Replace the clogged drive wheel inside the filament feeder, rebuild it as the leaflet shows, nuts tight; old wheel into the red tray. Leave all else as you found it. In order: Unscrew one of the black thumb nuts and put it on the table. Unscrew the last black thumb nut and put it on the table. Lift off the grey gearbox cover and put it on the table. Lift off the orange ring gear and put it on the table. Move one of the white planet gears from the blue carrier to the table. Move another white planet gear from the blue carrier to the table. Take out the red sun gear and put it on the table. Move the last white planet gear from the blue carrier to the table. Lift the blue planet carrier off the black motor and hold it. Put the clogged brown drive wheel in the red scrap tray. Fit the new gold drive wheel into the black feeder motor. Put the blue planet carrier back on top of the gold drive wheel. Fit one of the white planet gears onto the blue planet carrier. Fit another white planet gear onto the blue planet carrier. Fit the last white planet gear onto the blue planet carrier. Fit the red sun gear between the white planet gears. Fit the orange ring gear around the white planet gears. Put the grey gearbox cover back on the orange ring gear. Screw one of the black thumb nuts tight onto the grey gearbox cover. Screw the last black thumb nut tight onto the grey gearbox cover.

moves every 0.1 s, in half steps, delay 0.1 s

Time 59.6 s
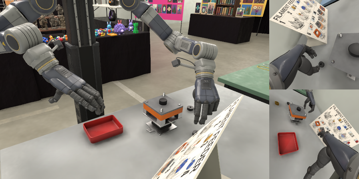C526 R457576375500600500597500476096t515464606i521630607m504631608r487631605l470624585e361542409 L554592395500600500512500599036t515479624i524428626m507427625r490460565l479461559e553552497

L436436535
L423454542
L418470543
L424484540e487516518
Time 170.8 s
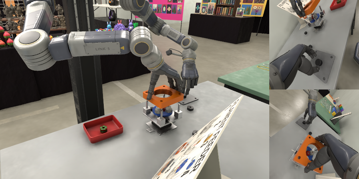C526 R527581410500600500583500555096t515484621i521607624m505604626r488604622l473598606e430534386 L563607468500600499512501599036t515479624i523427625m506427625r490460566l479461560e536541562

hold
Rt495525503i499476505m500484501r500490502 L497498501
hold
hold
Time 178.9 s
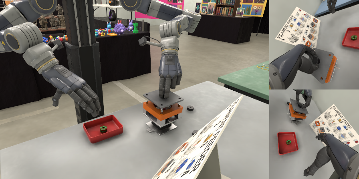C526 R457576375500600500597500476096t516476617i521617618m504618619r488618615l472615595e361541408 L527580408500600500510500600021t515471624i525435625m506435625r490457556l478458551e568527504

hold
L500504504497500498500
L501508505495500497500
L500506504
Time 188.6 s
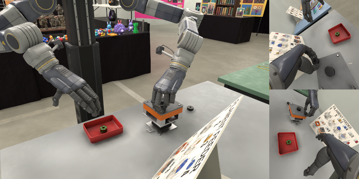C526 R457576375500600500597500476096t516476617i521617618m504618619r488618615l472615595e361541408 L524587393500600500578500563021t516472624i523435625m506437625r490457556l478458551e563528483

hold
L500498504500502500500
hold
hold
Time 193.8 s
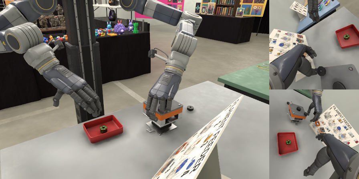C526 R457576375500600500597500476096t516476617i521617618m504618619r488618615l472615595e361541408 L518587385500600500562500579035t504477623i523428625m506427626r490460566l478460559e561527477

L493500544t513497501
L517502542t511504502e515498534
L536502525t507508502
L544502507t502511502
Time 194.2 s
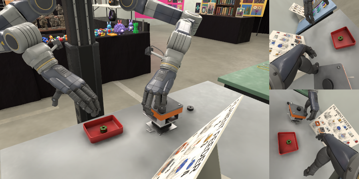C526 R456576375500600500597500476096t516476617i521617618m504618619r488618615l472615595e361541408 L519587392500600500562500578027t522470623i523428625m506427626r490460566l478460559e564527484

L532502500t497512502
Lt494510501
L507500504t492505500
L507502511t495500500
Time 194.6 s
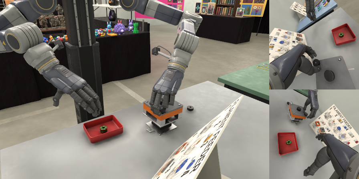C526 R457576375500600500597500477096t516476617i521617618m504618619r488618615l472615595e361541408 L524587392500600500562500579040t518482625i523428625m506427626r490460566l478460559e564528485

L505502512t497497500
hold
hold
hold
L499498502500468500500
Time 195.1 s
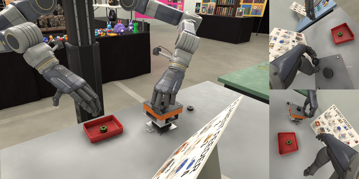C526 R457576375500600500597500476096t516476617i521617618m504618619r488618615l472615595e361541408 L524588394500600500562500579037t515480625i523428625m506427626r490460566l478460559e564528486

L499498502500436500500e499522522
L498498503500424500500e479566525
L498498503500420500500e467574513
L499498502498418499500
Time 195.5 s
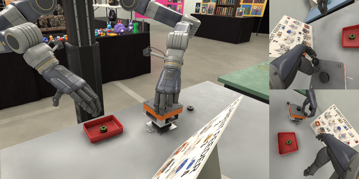C526 R457576375500600500597500476096t516476617i521617618m504618619r488618615l472615595e361541408 L524588394500600501520499598037t515479625i523428625m506427626r490460566l478460559e561538491

L500500500499412497500
L500500500501406498500
L500500500500404500500e455528438
L499500502500402500500t500494500i500504500m501505500
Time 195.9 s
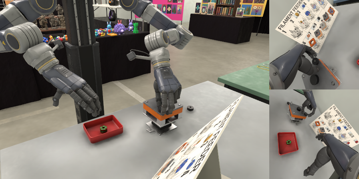C526 R457576375500600500597500476096t516476617i521617618m504618619r488618615l472615595e361541408 L524588394499600500454500589037t515479625i523428625m506427626r490460566l478460559e552547483

L499498502501402498500e444510420
L498500503501404498500t500494500i500504500m500506500
L500500504503404499500t500495500i500504500m500506500
L500500504503412499500t501499499i500504500m500506499e442492432
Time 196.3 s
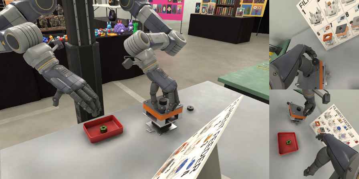C526 R457576375500600500597500476096t516476617i521617618m504618619r488618615l472615595e361541408 L524587393499600499406500535027t514475625i523432625m506433626r490460566l478460559e539549467

L498500503501448498500i500504500m500506499
Li500504500m500501499
L499500506502498501500i500505500
L499500506502510501500t500494499i500502499m500504498
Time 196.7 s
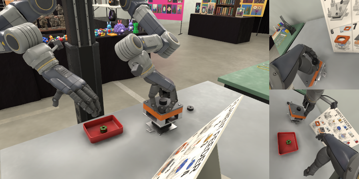C526 R457576375500600500597500476096t516476617i521617618m504618619r488618615l472615595e361541408 L525588393500600499400500503024t515475624i524436626m507435626r490460566l478460559e535548462

L498500503502550501500t501484496i499506498m499509497r500500497l500500498
L499500502500590500500t502475492i498510496m499513495e558502560
L501498503500604500500t501480494m499511496r500500497l501500497
L500498504500606500500t500484496i499507498m500509497r500500497e565492581
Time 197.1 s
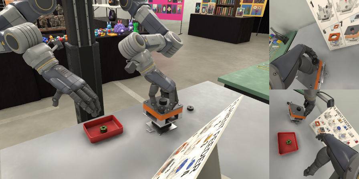C526 R456576375500600500597500476096t516476617i521617618m504618619r488618615l472615595e361541408 L524588393500600500412500548020t516472624i523437625m506436625r490460563l478460557e545548473

L500498504500606500500t500482494i499509497m500510496r500500497l501499498
L500498504499606502500t500479494i499510497m500511496r500500497l500499498e555474573
L501498503499600502500t500477492i498511496m500513495r500500497l500500498
L501500503499594502500l500500498
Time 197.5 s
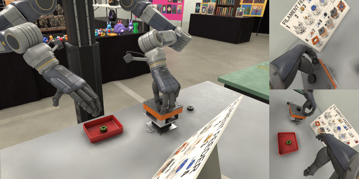C526 R457576375500600500597500476096t516476617i521617618m504618619r488618615l472615595e361541408 L524588394500600501473500596020t516472624i524437625m506436625r490460560l479460555e557543488

L501500503499588502500r500499497l500499498
L501498503500582500500l500499498
L501498503502578501500e514460483
L502498501501578503500
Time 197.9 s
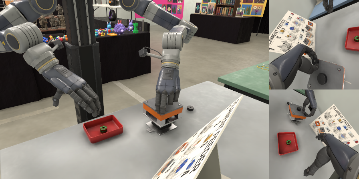C526 R457576375500600500597500476096t516476617i521617618m504618619r488618615l472615595e361541408 L524588394501600500538499593020t516471624i523437625m507436625r490459557l478459552e563535489

L502498501499578502500t500478492r499499499l500499499
L502498501499584502500
L502498501502596501500e474482421
L502498501502604501500
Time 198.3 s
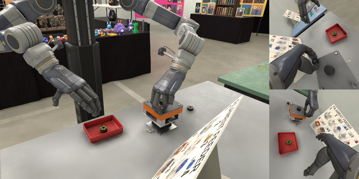C526 R457576375500600500597500476096t516476617i521617618m504618619r488618615l472615595e361541408 L524588394501600500585500553020t516471624i523436625m507436625r490458556l478458551e559533478

L500498500502608501500
L499498502502608501500t497478493r500499499e431454387
L499498502500608500500
L499496502500588500500
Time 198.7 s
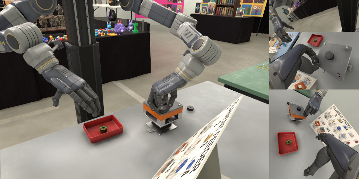C526 R457576375500600500597500476096t516476617i521617618m504618619r488618615l472615595e361541408 L524588393500600500597500475020t520471624i523435625m506437625r490458556l478458551e545524455

L498496503502544501500t492478492i499513496m499511495
Lt489478492
hold
Lt487478492m501509496
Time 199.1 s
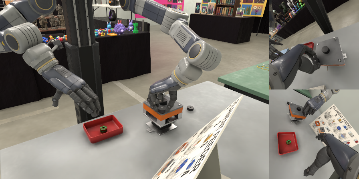C526 R457576375500600500597500476096t516476617i521617618m504618619r488618615l472615595e361541408 L524588393499600500586500448019t522471624i523435625m505438625r490457556l478458551e540523450

hold
Lt486478492
L501496507
L501496507500504500500
